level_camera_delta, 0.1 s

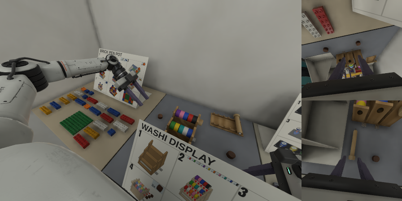R 335 450 94, -23 96 14, 52 0 85, 46. L -41 360 439, 62 72 -31, 52 -9 85, 50. Base. Camera 514, 0 63 77, 100 0 0

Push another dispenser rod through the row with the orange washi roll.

R501527501500500501500 L500500500 B500500500
